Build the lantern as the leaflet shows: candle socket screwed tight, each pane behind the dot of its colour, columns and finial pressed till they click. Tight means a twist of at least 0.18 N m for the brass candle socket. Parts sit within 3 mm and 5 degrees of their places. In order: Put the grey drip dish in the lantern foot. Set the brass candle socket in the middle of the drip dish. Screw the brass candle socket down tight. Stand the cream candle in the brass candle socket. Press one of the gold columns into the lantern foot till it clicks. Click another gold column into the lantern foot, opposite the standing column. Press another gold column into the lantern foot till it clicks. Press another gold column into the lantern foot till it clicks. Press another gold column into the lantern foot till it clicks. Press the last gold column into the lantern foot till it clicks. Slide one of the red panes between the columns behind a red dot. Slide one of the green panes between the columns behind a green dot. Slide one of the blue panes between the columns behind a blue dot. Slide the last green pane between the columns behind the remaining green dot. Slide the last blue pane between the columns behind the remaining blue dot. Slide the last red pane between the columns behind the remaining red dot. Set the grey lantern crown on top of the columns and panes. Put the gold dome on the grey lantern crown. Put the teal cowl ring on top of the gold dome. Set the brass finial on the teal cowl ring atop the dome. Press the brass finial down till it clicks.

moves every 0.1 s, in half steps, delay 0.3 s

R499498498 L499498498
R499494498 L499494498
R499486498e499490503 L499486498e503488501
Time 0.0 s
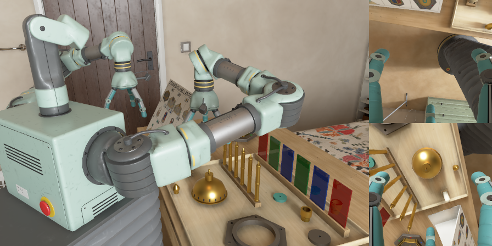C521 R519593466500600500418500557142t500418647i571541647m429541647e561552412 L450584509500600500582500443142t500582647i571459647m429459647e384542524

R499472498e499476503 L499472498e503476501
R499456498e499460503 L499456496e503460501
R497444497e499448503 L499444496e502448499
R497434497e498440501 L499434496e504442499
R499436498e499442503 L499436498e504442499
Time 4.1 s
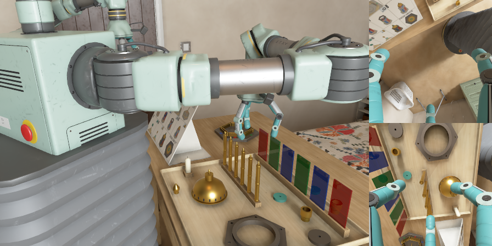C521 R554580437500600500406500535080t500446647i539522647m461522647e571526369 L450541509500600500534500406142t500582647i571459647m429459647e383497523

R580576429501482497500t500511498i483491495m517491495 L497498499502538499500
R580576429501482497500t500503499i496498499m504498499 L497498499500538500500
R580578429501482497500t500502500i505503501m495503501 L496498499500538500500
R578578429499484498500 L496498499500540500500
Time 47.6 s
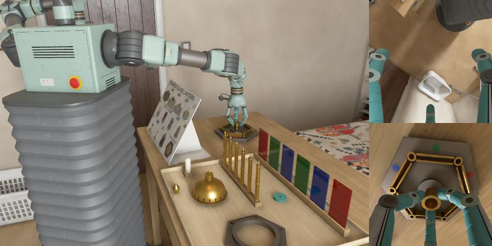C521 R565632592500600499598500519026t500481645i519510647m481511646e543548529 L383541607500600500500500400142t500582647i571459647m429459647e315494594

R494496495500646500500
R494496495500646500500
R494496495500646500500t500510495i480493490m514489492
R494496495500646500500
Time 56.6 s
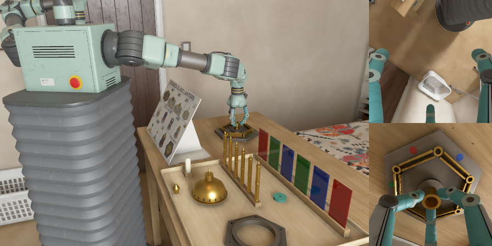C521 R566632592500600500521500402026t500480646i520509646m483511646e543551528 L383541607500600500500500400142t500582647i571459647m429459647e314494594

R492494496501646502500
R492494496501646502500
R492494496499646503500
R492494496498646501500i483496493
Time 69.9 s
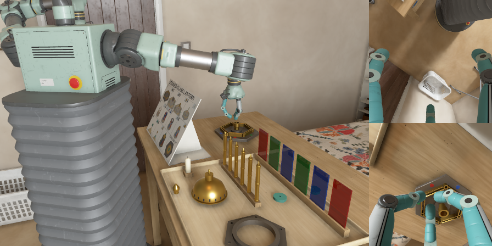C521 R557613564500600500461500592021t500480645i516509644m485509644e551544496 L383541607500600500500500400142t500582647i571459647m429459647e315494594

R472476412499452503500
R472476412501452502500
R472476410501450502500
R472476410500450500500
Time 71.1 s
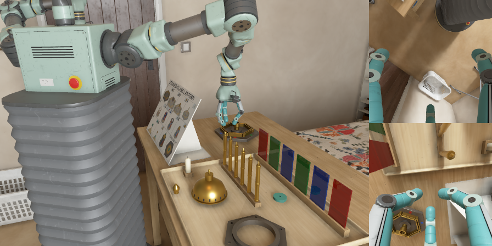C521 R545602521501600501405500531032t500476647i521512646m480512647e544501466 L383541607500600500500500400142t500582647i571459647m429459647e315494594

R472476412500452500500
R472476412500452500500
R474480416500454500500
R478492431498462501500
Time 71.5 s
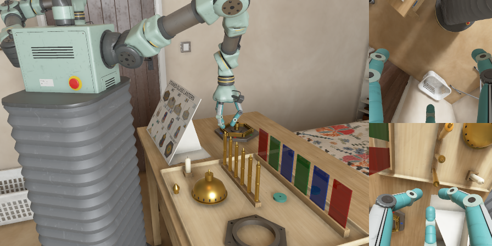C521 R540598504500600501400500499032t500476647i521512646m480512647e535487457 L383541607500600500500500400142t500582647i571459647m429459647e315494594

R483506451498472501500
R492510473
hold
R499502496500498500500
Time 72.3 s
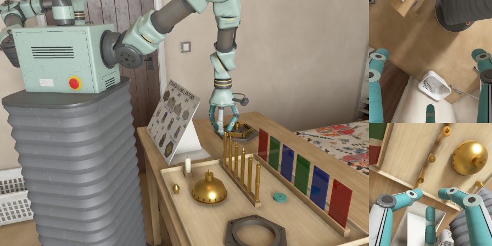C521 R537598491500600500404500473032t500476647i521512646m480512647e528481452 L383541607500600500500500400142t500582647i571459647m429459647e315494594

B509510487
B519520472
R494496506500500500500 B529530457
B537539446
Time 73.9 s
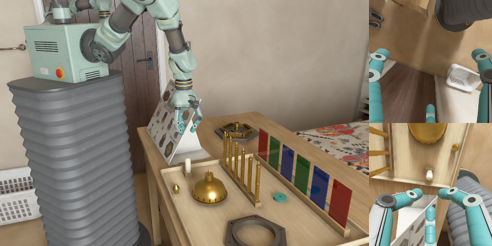C521 R503598492500600500400500509032t500476647i521512646m480512647e482480458 L401541655500600500464500407142t500582647i571459647m429459647e333494666

hold
hold
hold
hold
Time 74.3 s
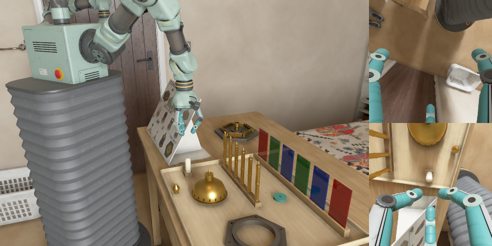C521 R504598491500600501400500509032t500476647i521512646m480512647e483481458 L401541654500600500464500407142t500582647i571459647m429459647e333494666

hold
hold
hold
R499516504
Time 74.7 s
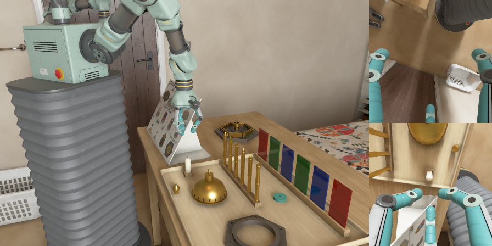C521 R504598492500600500400500509032t500476647i521512646m480512647e483480458 L401541654500600500464500407142t500582647i571459647m429459647e333494666

R500536506
R500560506
R499572503
R498582501499502498500
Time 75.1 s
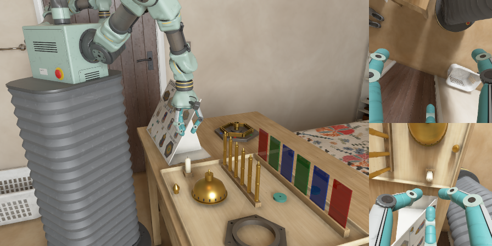C521 R504600492500600500400500508032t500476647i521512646m480512647e485483458 L401541655500600500464500407142t500582647i571459647m429459647e333494666

R498586501
R498586501
R498582501
R497572499
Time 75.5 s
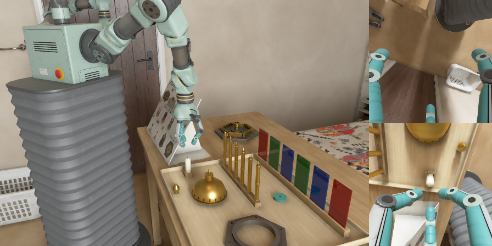C521 R504614492500600500400500509032t500476647i521512646m480512647e492495457 L401541654500600500464500407142t500582647i571459647m429459647e333494666

R496562499
R497546499
R497532499
R497518499
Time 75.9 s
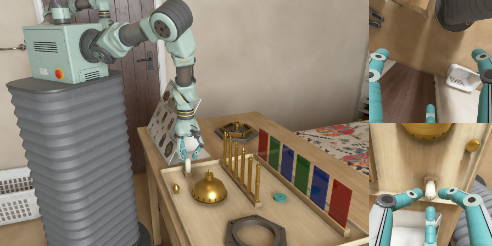C521 R504626493500600500400500509032t500476647i521512646m479512647e497504458 L401541654500600500464500407142t500582647i571459647m429459647e333494666

hold
hold
Rt500505500i497498500m504498500
Rt500512500i490495500m510494500
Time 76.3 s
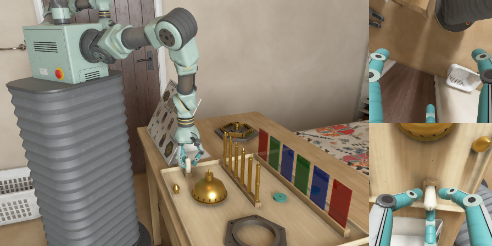C521 R504631493500600500400500509032t500476647i521512646m479512647e500510459 L401541654500600500464500407142t500582647i571459647m429459647e333494666

Rt500504498i496498498m505497498
Rt500502500i498499500m502499500
Rt500503499i498499499m503499499
Rt500507499i493496498m507496498
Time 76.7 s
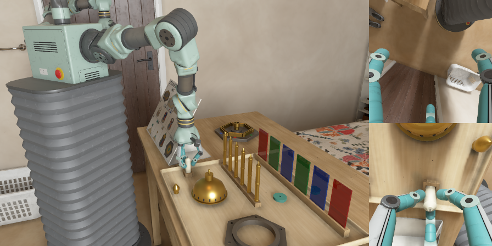C521 R504632492500600500400500509019t500483647i516509647m485509647e500511459 L401541654500600500464500407142t500582647i571459647m429459647e333494666

Rt500509497i489494495m511493495
Rt500509496i488493494m512493494
hold
hold
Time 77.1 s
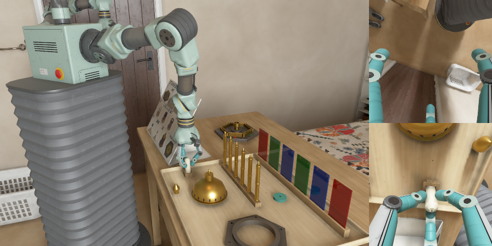C521 R504632492500600500400500509017t500485647i515509646m486509647e500511459 L401541654500600500464500407142t500582647i571459647m429459647e333494666

hold
Re493508492
Re486514483
R498496501e480520477
Re477522474
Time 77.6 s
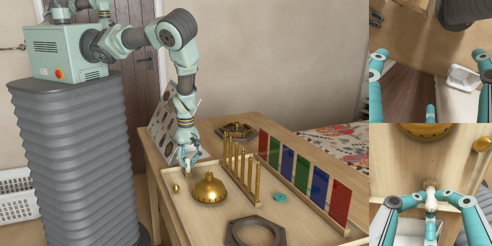C521 R504632492500600500400500509016t500485646i515508646m486508647e500511459 L401541654500600500464500407142t500582647i571459647m429459647e333494666

Re475524472
Re475526474
Re473528473
Re473526473
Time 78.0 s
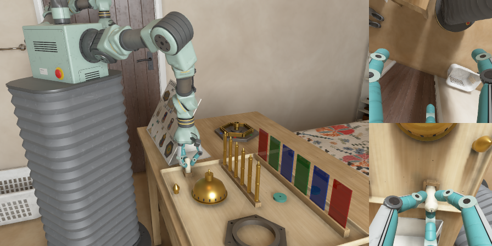C521 R504631493500600500400500509016t500485646i515508646m486508647e497513456 L401541654500600500464500407142t500582647i571459647m429459647e333494666

Re471532474
Re474528477
hold
hold
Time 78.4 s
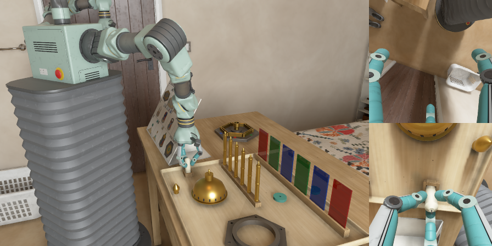C521 R504631493500600500400500509016t500485646i515508646m486508647e491518450 L401541654500600500464500407142t500582647i571459647m429459647e333494666

hold
hold
R497478499
R497458499
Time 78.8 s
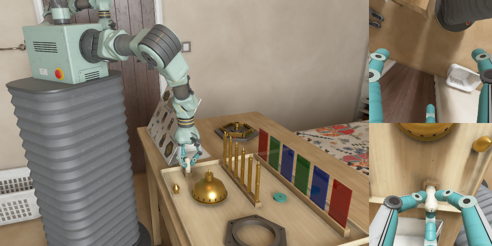C521 R504632493500600500400500509016t500485646i515508646m486508647e489520448 L401541654500600500464500407142t500582647i571459647m429459647e333494666

R497430499
R496410499
R498386501i489495495
R498370501e441434479
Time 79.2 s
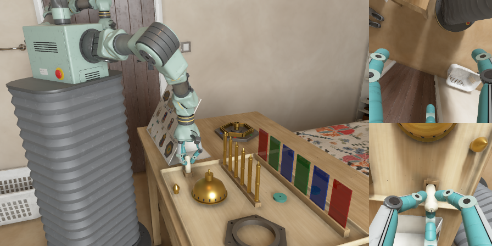C521 R504628492500600500400500509016t500485646i515508646m486508647e488519447 L401541654500600500464500407142t500582647i571459647m429459647e333494666

R501360502e438432482
R501358504e442434489
R516362512e462442499
R536372527
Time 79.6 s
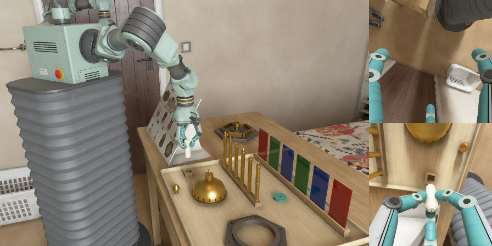C521 R505607493501600500400501510016t500485646i514509646m486508647e477507442 L401541654500600500464500407142t500582647i571459647m429459647e333494666

R562400545
R587432563
R604468576
R611494580
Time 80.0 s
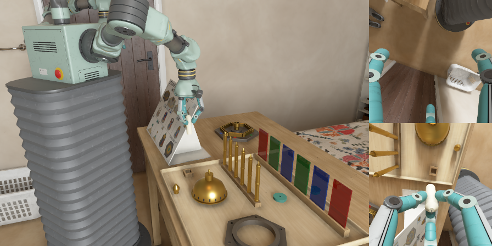C521 R509585496501600500400501509016t500485646i514509646m486508647e473498443 L401541654500600500464500407142t500582647i571459647m429459647e333494666

R612510582
R610516583500500500500
R605518587e604574578
R600520592e597586583
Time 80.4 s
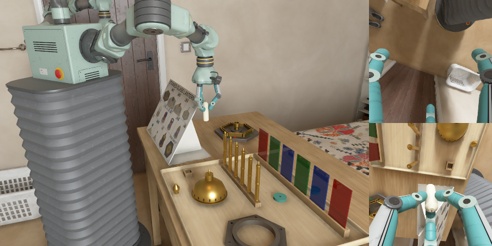C521 R525582507500600500400500509016t500485646i514509646m486508647e486500450 L401541654500600500464500407142t500582647i571459647m429459647e333494666

R591520602
R584520608
R572520616
R561520621
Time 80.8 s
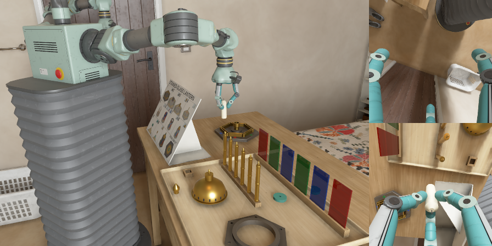C521 R545586524499600500400499509016t500485646i514509646m486508647e507515466 L401541654500600500464500407142t500582647i571459647m429459647e333494666

R548520627e555604627
R539518632e548580638
R530518635e538560641
R524518637
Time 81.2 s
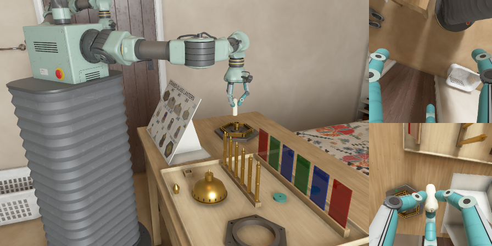C521 R556589541499600500400499509016t500485646i514509646m486508647e516529479 L401541654500600500464500407142t500582647i571459647m429459647e332494666

R518518639
R518522637e513522647
R517532635e503510644
R516546625e497506644
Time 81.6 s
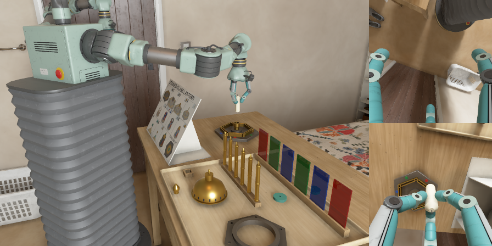C521 R562594567499600500400499509016t500485646i514509646m486508647e524542508 L401541654500600500464500407142t500582647i571459647m429459647e332494666

R512570597
R506590565501500497500
R501590531
R499576511
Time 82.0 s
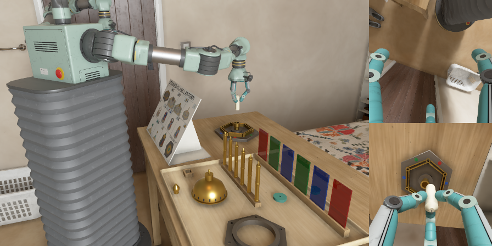C521 R565600586499600500400499509016t500485646i514509646m486508647e525543525 L401541654500600500464500407142t500582647i571459647m429459647e332494666

R498544501
hold
hold
hold
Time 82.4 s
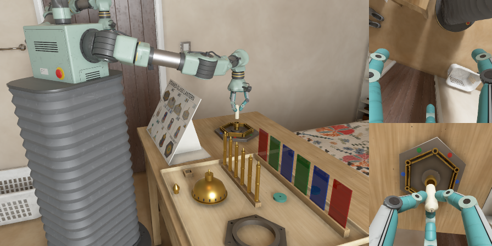C521 R566614592500600500400500509016t500485646i514509646m486508647e522550536 L401541654500600500464500407142t500582647i571459647m429459647e332494666

hold
hold
R497500497501500502500i490493495m512494494
R497504497501500504500
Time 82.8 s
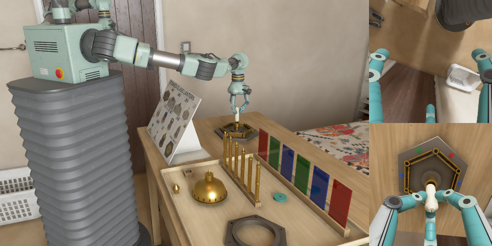C521 R566616592500600500400500509016t500485646i514509646m486508647e522551537 L401541654500600500464500407142t500582647i571459647m429459647e332494666

R497508497
R497508497501500504500
R497506497
hold
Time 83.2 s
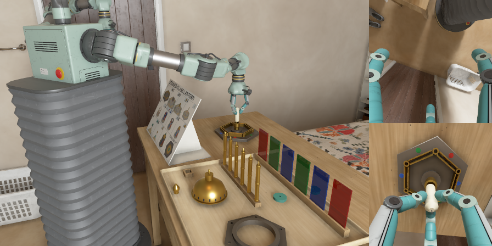C521 R566616592499600500400499509016t500485646i515508646m486508647e522551537 L401541654500600500464500407142t500582647i571459647m429459647e332494666

R497498499
hold
hold
hold
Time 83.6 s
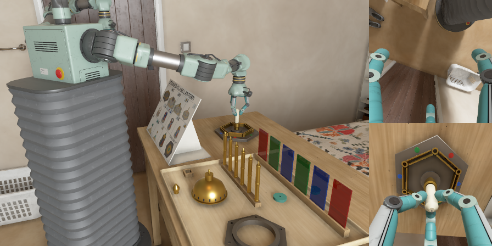C521 R566618592497600501400497509016t500485646i515508646m486508647e521552538 L401541654500600500464500407142t500582647i571459647m429459647e332494666

R496498499
R496502499i489495495
R496508499
R497514499
R497516499
R497516499
R496514499
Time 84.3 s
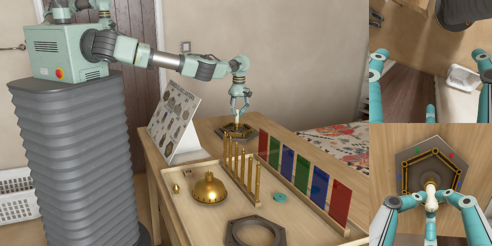C521 R566619592497600501400497509016t500485646i515509646m486508647e521553538 L401541654500600500464500407142t500582647i571459647m429459647e332494666

R495512497
hold
hold
hold
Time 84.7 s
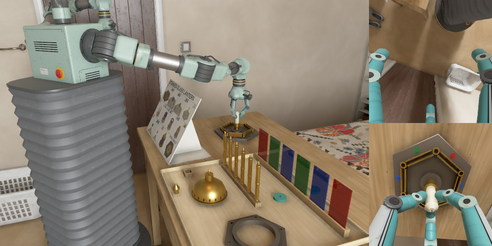C521 R566622592497600501400497509016t500485646i515509646m486508647e520554539 L401541654500600500464500407142t500582647i571459647m429459647e332494666

hold
R497498499t500506497i492496496m509495495
R497496499t500502499i497498499m503498499
Rt500499500i501500500m499500500
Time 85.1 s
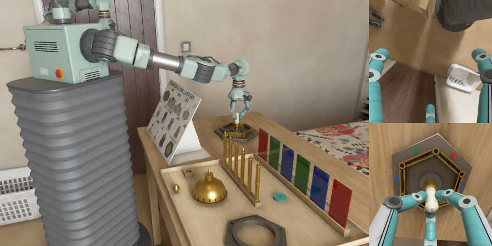C521 R566623592498600501400497509016t500485646i515509646m486508647e520554539 L401541654500600500464500407142t500582647i571459647m429459647e332494666

Rt500498500i502501500m498501500
Rt500497500i503502500m497502500
Rt500496500i504502500m497502500
Rt500494500i504503500m495503500
Rt500495500i503502500
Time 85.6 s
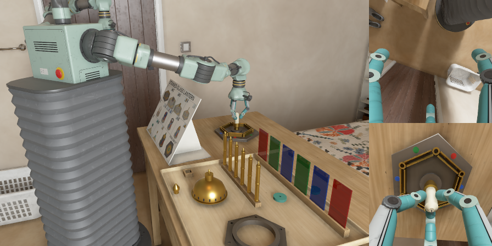C521 R566623592497600501400497509020t500483647i516509646m484509647e520554539 L401541654500600500464500407142t500582647i571459647m429459647e332494666

hold
R496486499m499500500
R496470499
R497450497
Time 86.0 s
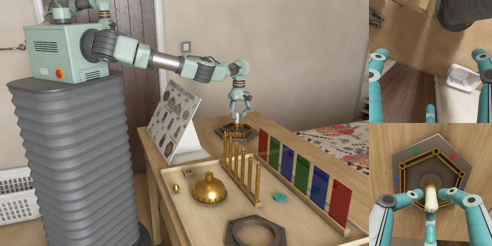C521 R566623592497600501400497509031t500477647i520512646m480512647e520554539 L401541654500600500464500407142t500582647i571459647m429459647e332494666

R496438495
R492438475498504501500
R484444442498510501500
R476454405498518501500t500501499i499499499m502499499
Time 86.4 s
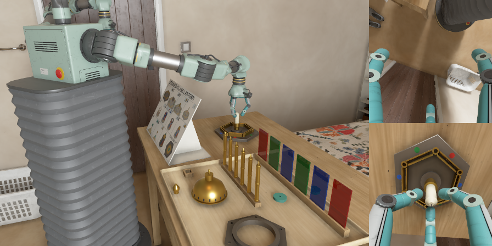C521 R566617592498600501400498509032t500476647i521512646m479512647e522551537 L401541654500600500464500407142t500582647i571459647m429459647e332494666

R470464377500524500500t500505499i494497498m506497498
R466470366500526500500t500501500i499500500m501499500
R465474362500526500500t500503500i496498499m504498499
R466474364500526500500t500500501i500500501m500500501
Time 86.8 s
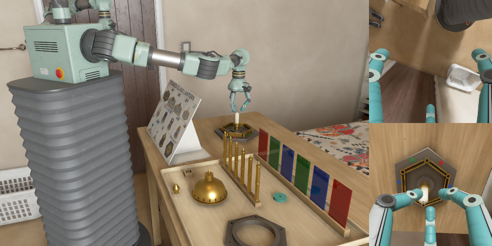C521 R564609579498600500402498517028t500478646i519511646m481511646e524548521 L401541655500600500464500407142t500582647i571459647m429459647e332494666

R468474363498528501500t500502499i498499499m502499499
R468472365498528501500t500500501i501500501m499501501
R468472363498528501500
R466472364500526500500t500499501
